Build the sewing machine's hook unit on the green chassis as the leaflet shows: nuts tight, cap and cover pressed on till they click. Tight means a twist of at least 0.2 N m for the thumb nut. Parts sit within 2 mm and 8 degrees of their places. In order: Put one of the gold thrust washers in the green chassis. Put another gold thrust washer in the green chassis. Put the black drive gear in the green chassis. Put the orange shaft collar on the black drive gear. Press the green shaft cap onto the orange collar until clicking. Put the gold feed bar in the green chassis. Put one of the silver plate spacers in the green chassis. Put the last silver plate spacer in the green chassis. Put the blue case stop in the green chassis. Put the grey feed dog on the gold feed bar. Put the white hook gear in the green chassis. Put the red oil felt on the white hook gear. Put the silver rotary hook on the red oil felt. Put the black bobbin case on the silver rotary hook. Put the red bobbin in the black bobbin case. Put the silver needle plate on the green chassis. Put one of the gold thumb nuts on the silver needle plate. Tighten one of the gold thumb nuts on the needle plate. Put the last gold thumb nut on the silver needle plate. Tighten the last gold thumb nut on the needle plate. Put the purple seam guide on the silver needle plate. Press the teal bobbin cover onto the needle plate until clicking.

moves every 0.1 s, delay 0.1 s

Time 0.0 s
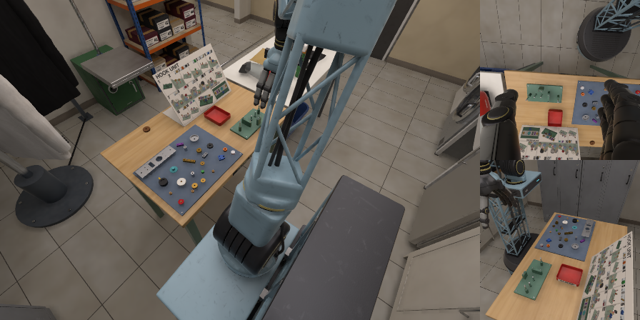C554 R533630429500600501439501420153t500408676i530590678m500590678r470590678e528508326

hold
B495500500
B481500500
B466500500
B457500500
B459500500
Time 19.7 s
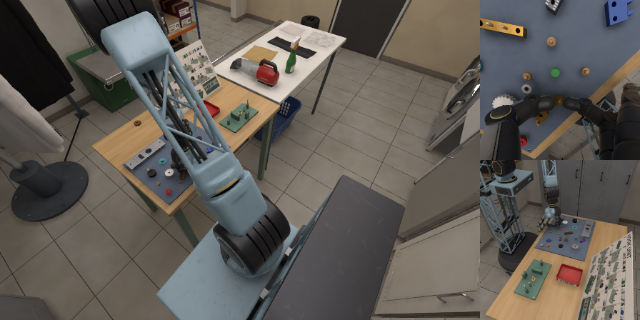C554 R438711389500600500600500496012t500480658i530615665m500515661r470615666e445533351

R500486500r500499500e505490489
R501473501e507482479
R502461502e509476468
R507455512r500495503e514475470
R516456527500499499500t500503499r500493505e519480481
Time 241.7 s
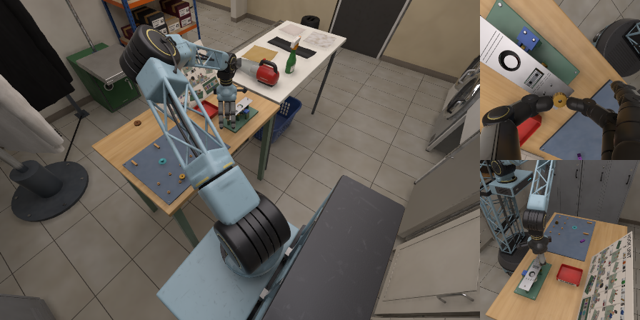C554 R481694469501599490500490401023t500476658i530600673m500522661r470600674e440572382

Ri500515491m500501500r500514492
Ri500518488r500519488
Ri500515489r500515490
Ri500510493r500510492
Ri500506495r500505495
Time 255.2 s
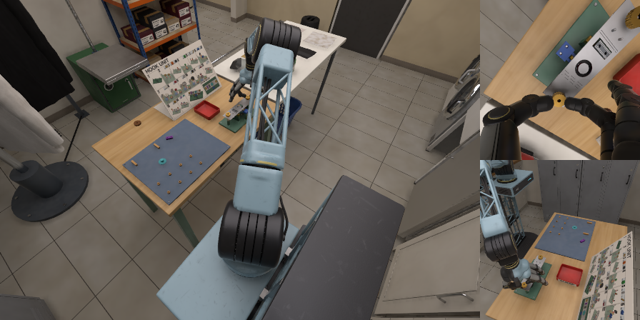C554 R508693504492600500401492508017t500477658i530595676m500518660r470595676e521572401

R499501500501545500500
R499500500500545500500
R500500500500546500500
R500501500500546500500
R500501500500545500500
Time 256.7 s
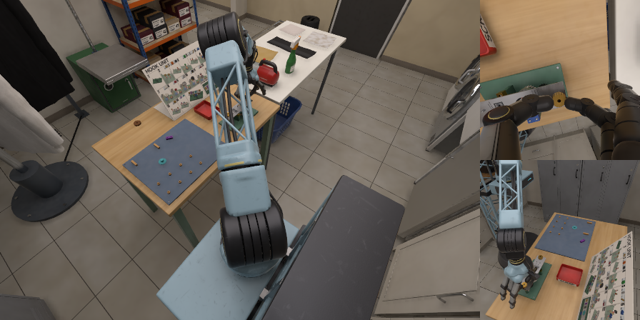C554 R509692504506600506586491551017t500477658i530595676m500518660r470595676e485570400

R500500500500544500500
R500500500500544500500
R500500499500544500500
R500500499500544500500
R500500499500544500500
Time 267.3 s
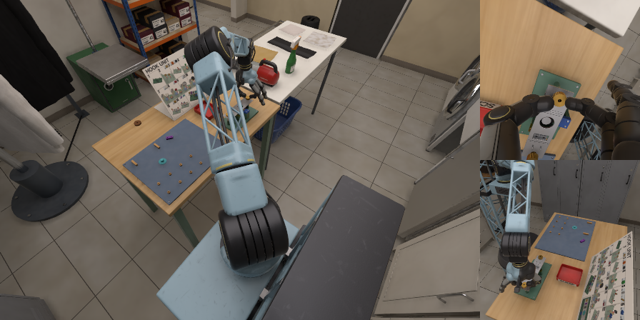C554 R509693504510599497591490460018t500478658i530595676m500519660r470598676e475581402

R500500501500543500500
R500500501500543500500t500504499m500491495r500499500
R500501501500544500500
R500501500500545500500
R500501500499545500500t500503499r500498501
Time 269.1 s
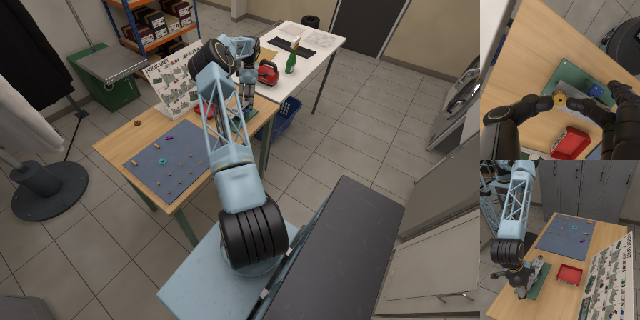C554 R508693504499600490486490402021t500477658i530595676m500521660r470595677e475590406

Ri500520489m500501500r500517491
Ri500520488r500520487
R501499499500488500500i500517488r500516489
R501499499500470500500i500511492r500513490
R501499499500458500500i500508494r500509493
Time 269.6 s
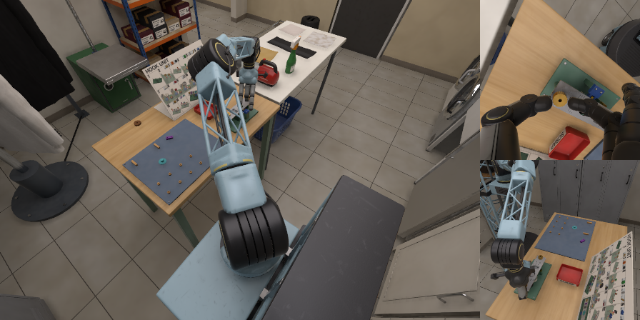C554 R508693504500600490492490401026t500475658i530616663m500523660r470615665e475590405

R500499499500455500500
R500500500500455500500i500501499r500502498
R499500500500455500500r500501499
R500499500500455499500r500501499
R500499499500456499500i500502498
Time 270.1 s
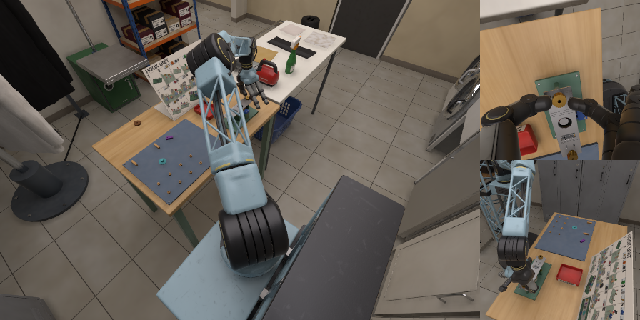C554 R509693504507600493567490427026t500475658i530623658m500523660r470624658e476584404

R499499499500457500500
R500500500500457500500
R500500500500457500500
R500499499500456500500
R500499499500456500500
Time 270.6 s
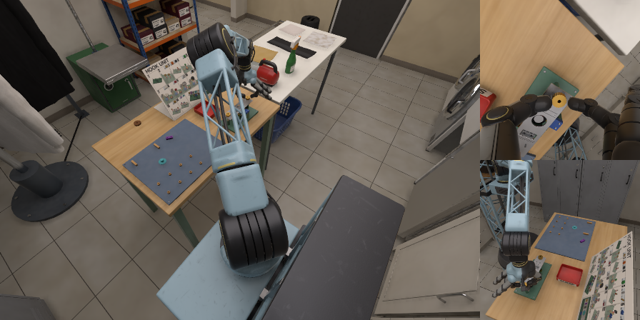C554 R509693504511599501599489500026t500475658i530623659m500523660r470624657e478576401

R500499499500457500500
R500500500500457500500
R500500500500457500500
R500499499500457500500
R500500499500456501500
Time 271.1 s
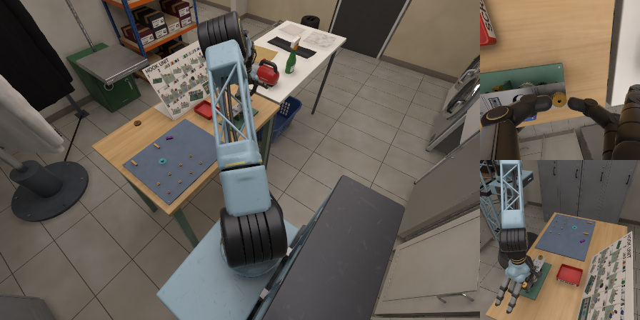C554 R509693504508599509568488572026t500475658i530623659m500523660r470624657e487568399

R500500500500456501500
R501500500500457500500
R500499499500457500500
R499499499500456501500
R501499500499456501500
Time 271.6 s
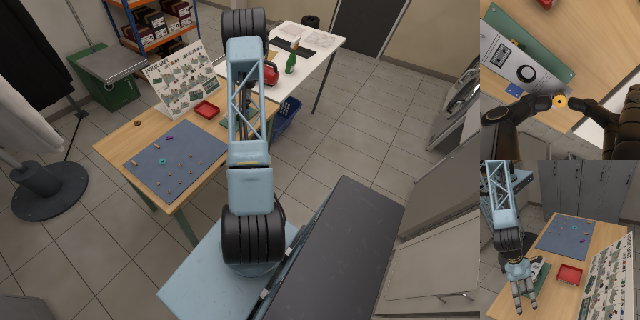C554 R509693504500599511493489599026t500475658i530623659m500523660r470624657e502564398

R501500500499457500500
R500500500500456500500
R500500499500455501500
R501500500500455501500
R501500500500455500500
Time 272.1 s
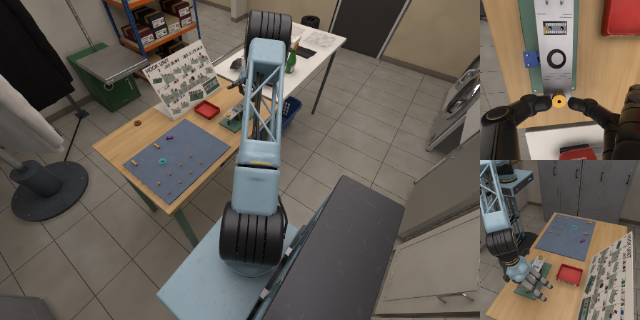C554 R509693504492599507422489561026t500475658i530623659m500523660r470624657e516567399

R500500500500455500500
R500500500499455500500
R500500501499455500500
R500500500500455500500
R500500499500455500500
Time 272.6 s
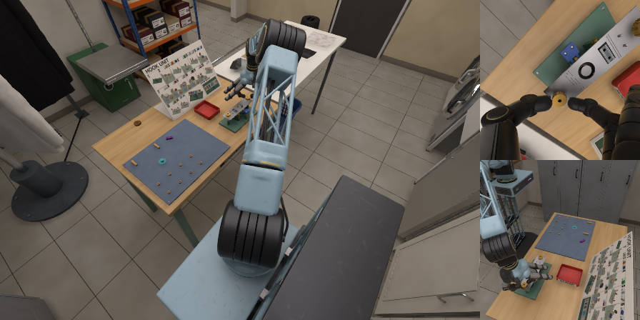C554 R509693504490600498402490481026t500475658i530623659m500523660r470624657e525574401

R501500499500463500500
R500500501500481500500
R499500500
R499500499
hold
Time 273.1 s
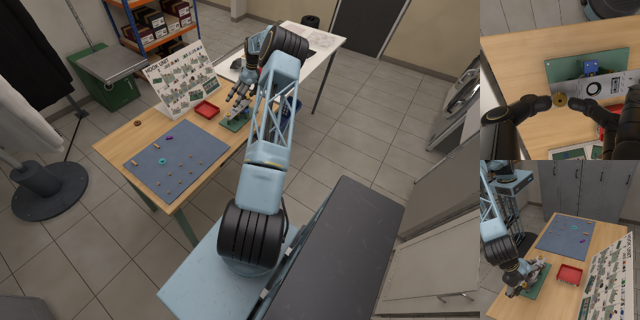C554 R509693504493600494424491436026t500475658i530623659m500523660r470624657e528579402

hold
hold
R499501500499500500500t500503500i500502498m500496500
Rt500505500m500495500
Rm500495500
Rt500499500m500495500
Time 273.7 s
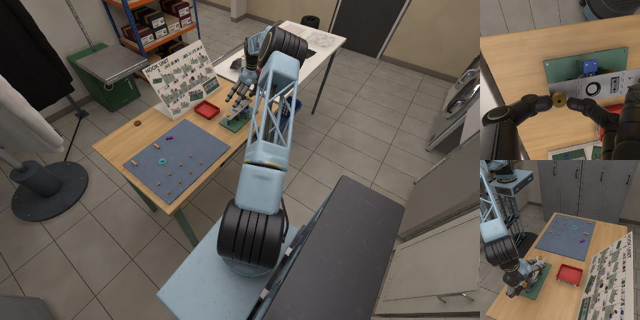C554 R509694504493599493424490436021t500477658i530622659m500520660r470624657e527579403

Rt500500499m500497498
Rt500502498i500500499m500495497r500496503
R500500500500509500500i500498502r500493506
R500500500500526500500t500504498i500497503r500492506
R500500499501540500500t500503499i500498502r500492506
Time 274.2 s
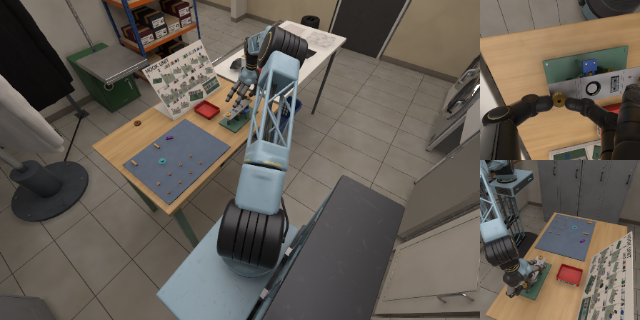C554 R509694504492599494421490440019t500477658i530619662m500518660r470621660e527579403

R500500499501545500500r500492506
R500500499500546500500i500498502r500494504
R500500499500546500500t500504499i500498502m500495498r500493504
R499500499500545500500t500504498i500497502m500494497r500493504
R499500499500545500500t500505498i500496503m500493497r500493504
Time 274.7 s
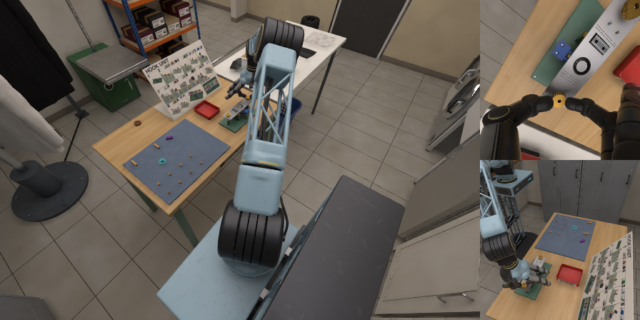C554 R509693504490599502402490516018t500477658i530616665m500518660r470609668e522571400

R499500499500545500500i500496502m500492497r500494504
R499500499500545500500i500498501r500493504
R499500499500545500500i500499501r500493504
R499500499500545500500
R499500499500544500500
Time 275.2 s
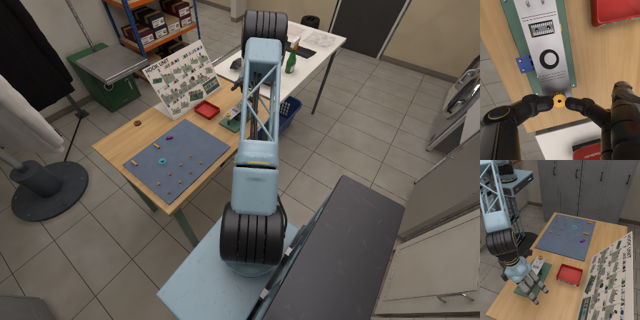C554 R509693504494599509447489584018t500477658i530605672m500519660r470599674e511565398

R499501500500543500500i500502499r500497501
R499501500500543499500
R499501500500544499500
R499501500500544500500
R500501500500543500500
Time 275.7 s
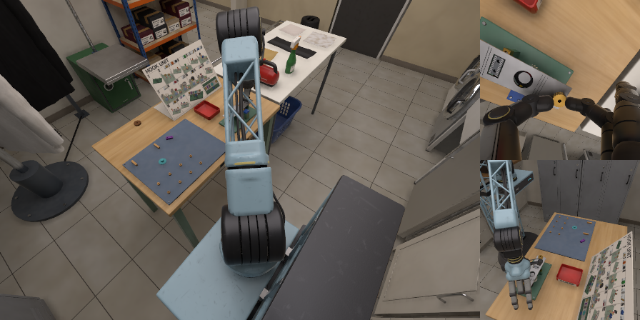C554 R509693504503599511526488596018t500477658i530607671m500519660r470594676e496565398

R500501500500543499500
R500501500500544499500
R500501500500544500500
R500501500500543500500
R500501500500543500500
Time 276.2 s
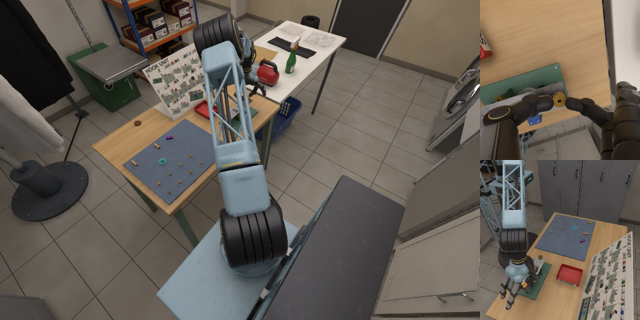C554 R509693504509599507588489546018t500477658i530608670m500519660r470594676e482571400

R500501500500544500500
R500501500499544500500
R500501500499544500500
R500501500500543499500
R500500500500543499500
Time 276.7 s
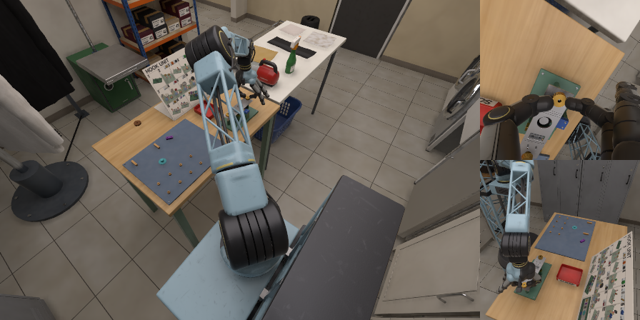C554 R509693504510599497594490467018t500477658i530608670m500518660r470594676e476580402

R500500500500544500500
R500501500500545500500
R500501500500545500500
R500501500500545500500
R500501500500545500500
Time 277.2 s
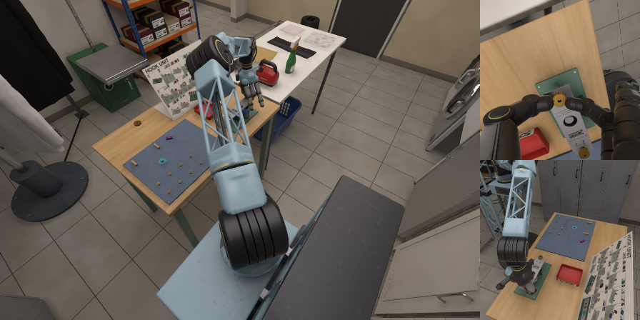C554 R509693504505599491538490408018t500477658i530608670m500519660r470594676e475588405

R500501500500540500500
R500500500500523500500
hold
hold
hold
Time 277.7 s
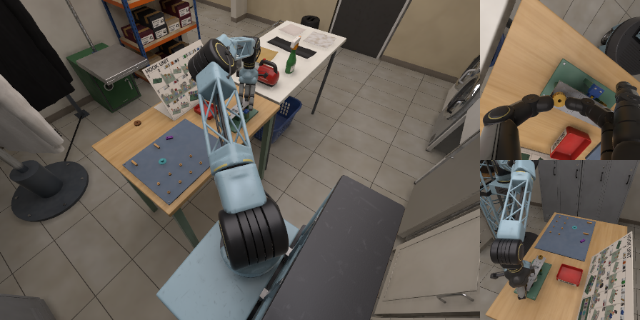C554 R509693504499599490485490402018t500477658i530608670m500519660r470594676e476590406

Rt500502499m500497498
Rt500499500m500500501
Rm500501500
Rm500501500
Rt500498500m500502500
Rt500497500m500503500
Rm500503500
Rt500499500i500508494m500503500r500514493
Ri500512491r500520489
Ri500513490r500522486
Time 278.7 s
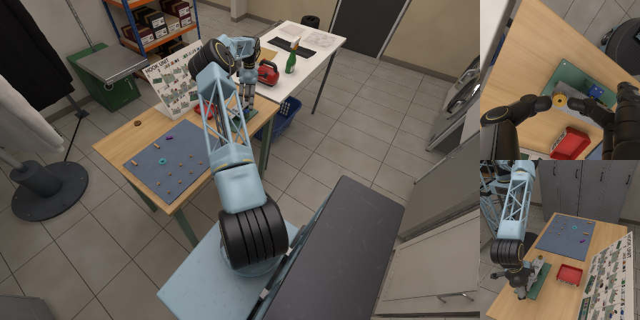C554 R508693504499599490486490402025t500475658i530611668m500523661r470602673e476590406

R500500500500487500500i500509492r500516489
R500500500500468500500i500506495r500511492
R500499499500457500500i500504496r500506495
R500499499500455500500
R500499500500455500500i500504496r500502498
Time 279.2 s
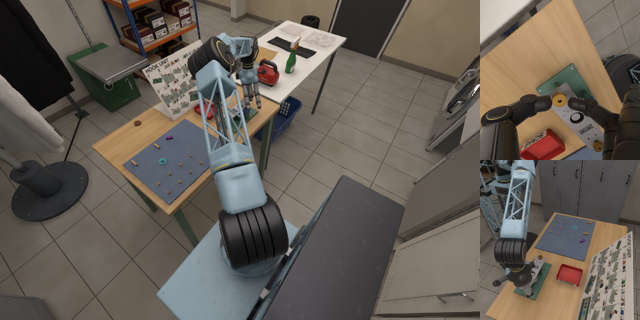C554 R509693504504599491533490406026t500475658i530622660m500523661r470622659e476588405

R500500500500455500500i500505496r500503497
R500499500500456500500e496488494
R500499499500456500500i500503497r500504496
R499500500500455500500
R500500500501455500500
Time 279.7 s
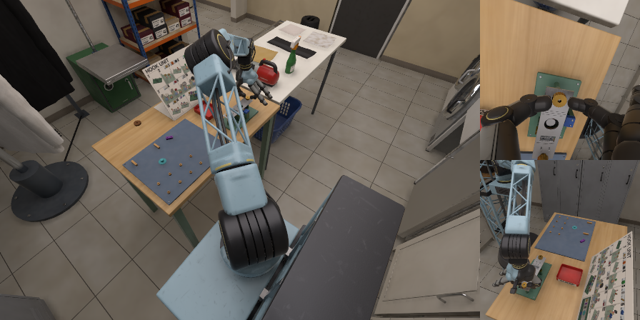C554 R509693504510599497592490462026t500475658i530625657m500523661r470622660e475582403

R500500499501456500500
R499499499500457500500
R500499499500457500500
R501500500500457500500
R500499500500457500500
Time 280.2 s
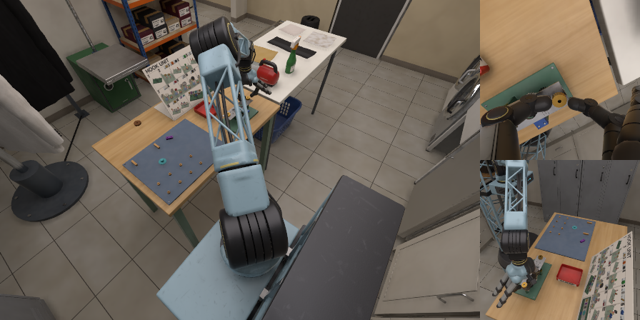C554 R509694504510599505590489542026t500475658i530625657m500523661r470622660e480573400

R500499499500457500500
R500499499500457500500
R500500499500457501500
R500500500500457501500
R500500500500457500500
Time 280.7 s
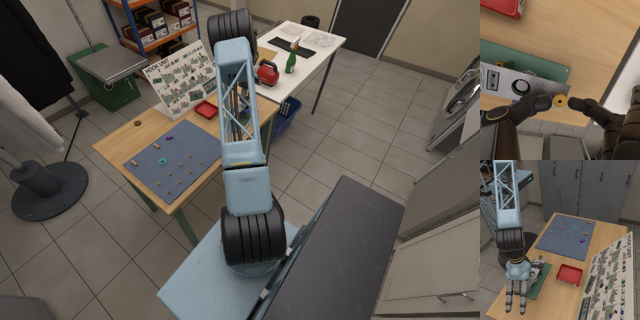C554 R509694504503599511531489594026t500475658i530625657m500523661r470622660e492566399

R500499500500457500500
R500500499500457501500
R501500500500456501500
R501499500500456500500
R500499500500456500500
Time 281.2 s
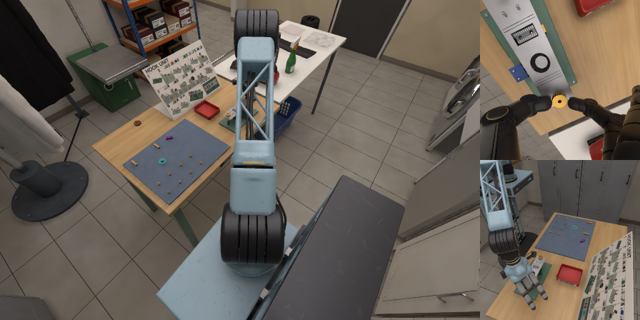C554 R508693504495599510452489587026t500475658i530625657m500523661r470622660e507564398

R500500499499456501500
R501501500499455501500
R501500500500454500500
R500500500500454500500
R500500499500454500500
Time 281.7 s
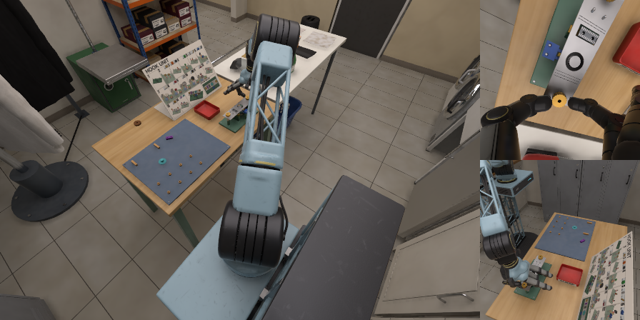C554 R508693504490599503403490521026t500475658i530625656m500523661r470622660e520570400

R501500500500454500500
R501500500499461500500
R499500500499479500500
R499500500500494500500
hold
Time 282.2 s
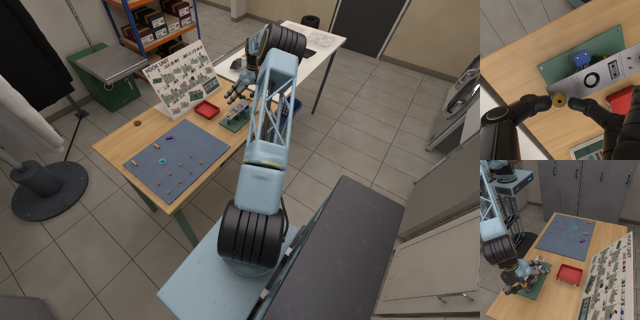C554 R509694504491599496409490460026t500475658i530625656m500523661r470622660e526576402

hold
hold
R500501500
Rt500502500m500497499r500503497
Rt500505500m500494499
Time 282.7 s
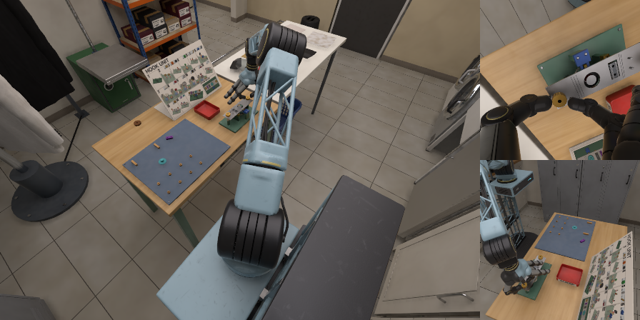C554 R509694504491600496409490460026t500475658i530625656m500523661r470622660e526576402

R500500500
Rt500504500m500495500
Rt500499500i500499501m500499500
Rt500501499i500496503m500496498r500502498
R500501500500503500500t500501498i500493506m500495497r500499501
R500501500500519500500t500503498i500493506m500494497r500497502
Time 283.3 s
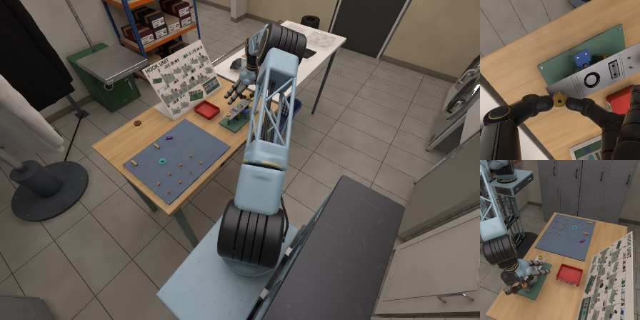C554 R509694504491600496409490461019t500477658i530622659m500519660r470620661e526576402

R500500500500537500500i500493506m500495498r500497502
R500500499500546500500t500503499i500492506r500497502
R500500499500547500500m500494498r500493505
R500500500500546500500i500494504r500492506
R500501500500546500500t500503499i500494504r500492505
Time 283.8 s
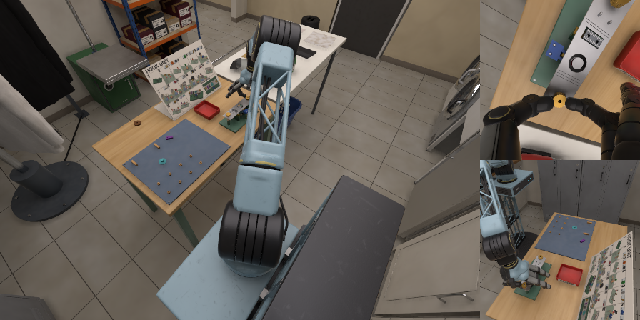C554 R509694504490599504405490531018t500478657i530612667m500519660r470613666e521571400

R500501500500545500500i500493504m500493497r500494504
R500501500500545500500t500504499i500493504m500492497r500494503
R500501500500545500500i500493504r500493504
R500501500500545500500t500504498i500493504r500493504
R500501500500544500500i500494503r500493503
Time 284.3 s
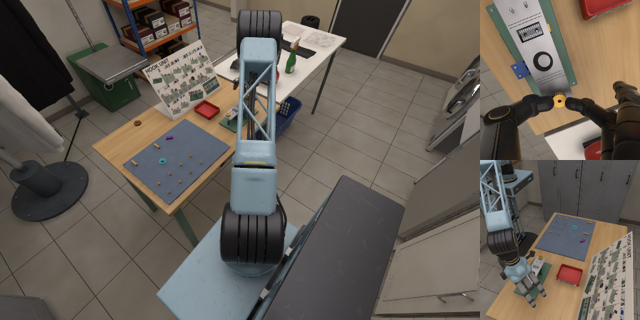C554 R509693504495599510461489591018t500478658i530602673m500518660r470603673e509565399

R500501500500543499500
R500501500500543499500i500497501r500496502
R500501500500543500500i500497501r500498501
R500501500500543500500
R500501500500543500500
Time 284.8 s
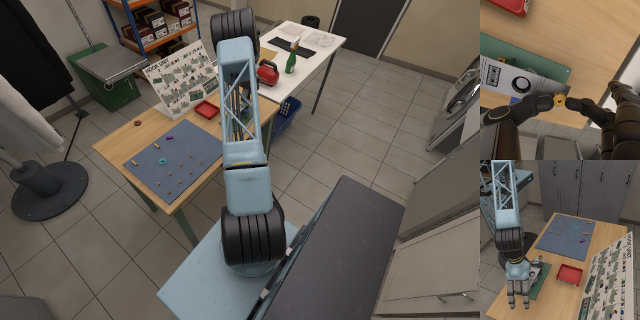C554 R509693504503599511540489591018t500478658i530595676m500518660r470596676e494565398

R500501500500543499500
R501501500500543499500
R501501500500543500500
R501501500500543500500
R501501500500543500500
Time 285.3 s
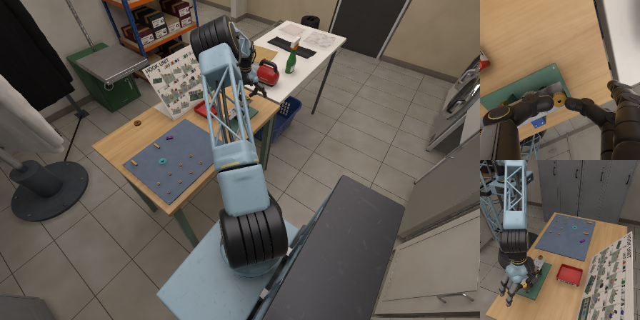C554 R509693504510599505594489534018t500477658i530595676m500518660r470595676e481572400

R500501500500544500500
R500501500500545500500
R500501500500545500500
R500501500500544500500
R500501500500544500500
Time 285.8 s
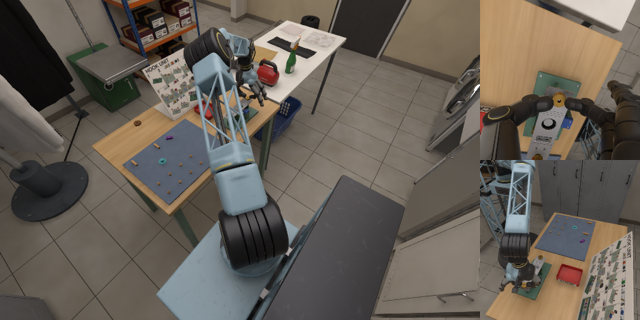C554 R509693504509599497588490453018t500477658i530595676m500518660r470595676e475581402

R500501500500545500500
R500501500500545500500
R501501500499545500500
R501501500500545500500
R500501500500544500500
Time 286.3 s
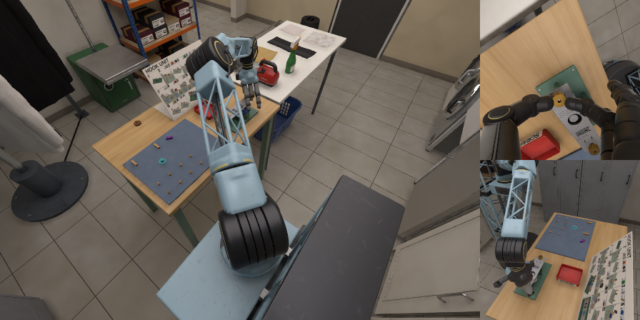C554 R509694504503599491524490403018t500478657i530595676m500518660r470595676e475588405

R500501500500533500500
R500501500500515500500
hold
hold
Rt500503499m500494497
Rt500501499m500498499
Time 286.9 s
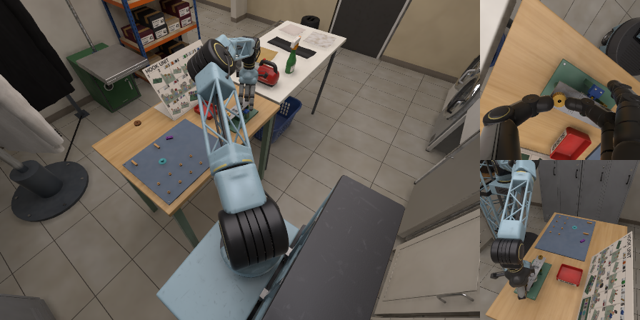C554 R509694504500600490486490401018t500478657i530595676m500518660r470595676e475590406

Rt500499500m500501500
hold
Rt500498500m500501500
Rt500498500m500502500
Rt500497500m500504500
Rt500498500m500504501
Rt500499500i500511494r500511494
Ri500517491m500501500r500519489
R500499500500496500500i500517490r500520488
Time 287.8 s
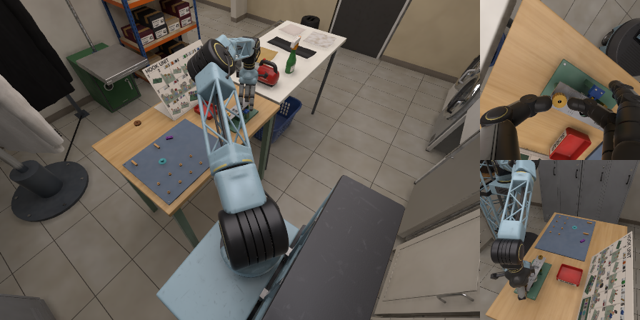C554 R509694504500600490486490401025t500475657i530600673m500523660r470601673e475590406

R500499500500480500500i500515490r500517488
R500499500500464500500t500500501i500513490r500511492
R500499499500456500500i500510492r500508494
R500499500500455500500i500506495
R499500500500455500500i500504497
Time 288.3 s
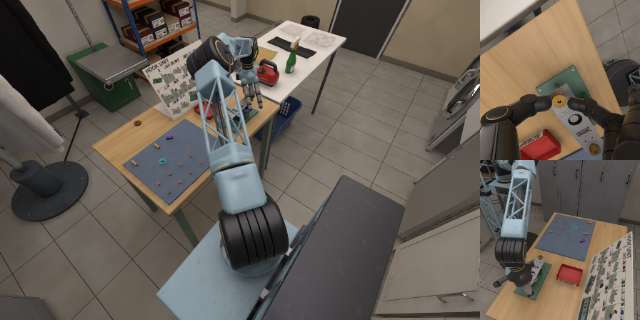C554 R509694504505600491539490408026t500474658i530622659m500523660r470624658e475588405

R499500500500455500500
R500499499500455500500
R500499499500456500500
R500499500500456500500r500500499
R499500500500455499500
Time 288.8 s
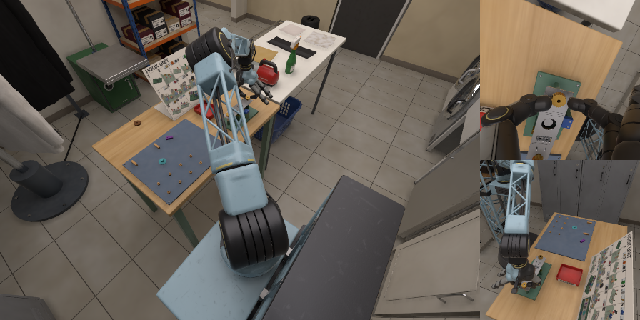C554 R509694504510599498594490468026t500474658i530625657m500523660r470624657e476581403

R499499500500455500500r500501498
R500500499500456500500r500503497
R501499500501456500500r500503497
R499500499500457500500
R500499499500457500500r500503497
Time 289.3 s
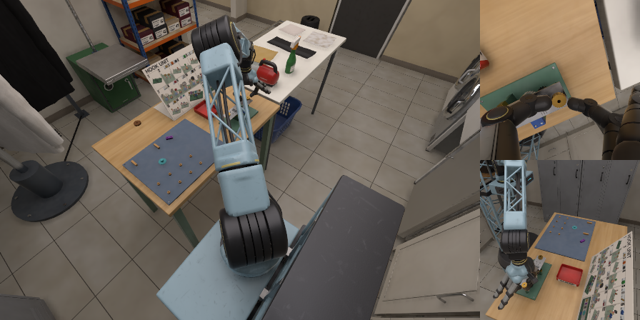C554 R509694504510599506587489548026t500474658i530625657m500523660r470619662e482572400

R500500499500457501500r500503497
R500499500500458501500r500503497
R500500500500457500500r500503497
R500500499500456500500r500504497
R501500499500456500500
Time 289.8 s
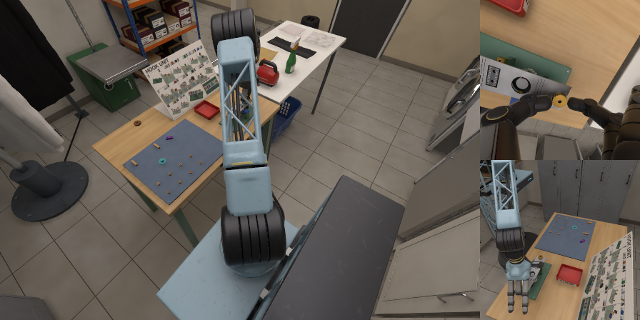C554 R509694504503599511524488596026t500474658i530625657m500523660r470616664e494565398

R501499500500456501500
R500499500499456501500r500505496
R501499500499455500500r500505496
R500500500500455500500
R500501499500456501500
